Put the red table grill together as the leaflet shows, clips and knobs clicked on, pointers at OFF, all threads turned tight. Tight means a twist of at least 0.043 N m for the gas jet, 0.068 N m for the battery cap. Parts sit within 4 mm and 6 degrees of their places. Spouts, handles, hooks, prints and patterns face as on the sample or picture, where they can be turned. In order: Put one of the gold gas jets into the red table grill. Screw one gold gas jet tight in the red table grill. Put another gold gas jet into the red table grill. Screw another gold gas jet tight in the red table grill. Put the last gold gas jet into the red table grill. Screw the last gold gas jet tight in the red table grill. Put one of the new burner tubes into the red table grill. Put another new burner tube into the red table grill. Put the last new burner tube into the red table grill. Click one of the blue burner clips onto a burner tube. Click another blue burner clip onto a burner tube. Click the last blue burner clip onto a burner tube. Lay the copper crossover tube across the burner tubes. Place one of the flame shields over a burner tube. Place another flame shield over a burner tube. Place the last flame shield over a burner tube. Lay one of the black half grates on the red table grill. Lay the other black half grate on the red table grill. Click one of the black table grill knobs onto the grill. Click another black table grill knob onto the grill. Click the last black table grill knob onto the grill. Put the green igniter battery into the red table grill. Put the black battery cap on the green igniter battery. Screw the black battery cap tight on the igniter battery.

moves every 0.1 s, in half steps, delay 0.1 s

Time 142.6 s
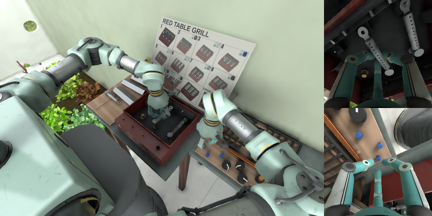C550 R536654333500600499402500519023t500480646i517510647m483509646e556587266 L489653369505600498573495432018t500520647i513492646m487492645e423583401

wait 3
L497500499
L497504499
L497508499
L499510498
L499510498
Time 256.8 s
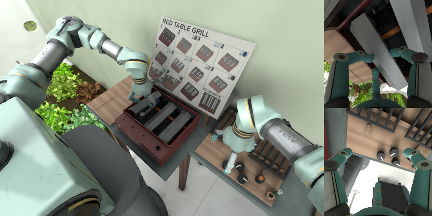C550 R552643314500600500560500420127t500428646i562536646m438536647e559566246 L470643384498599516570512429044t500537639i517490630m475478635e411564404

L501502496518506498500
L501500496518506498500m510514492
L501500496518504498500
L501500496518504496500
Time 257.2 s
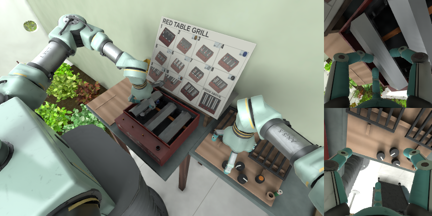C550 R553643314500600500560500420127t500428646i562536646m438536647e559566246 L471643383500596527567520429044t500537639i517490630m476478635e415562402

L499500496512504498500
hold
hold
hold
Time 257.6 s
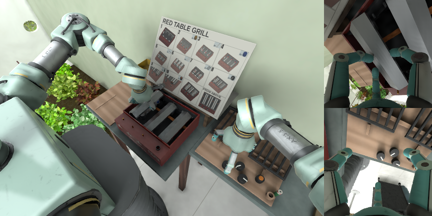C550 R553643314500600500560500420127t500428646i562536646m438536647e559566246 L471644383502594533566524429044t500537639i517490630m476478634e417562402

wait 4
L498498501
L496500501497500499500
L496504501
L496508499
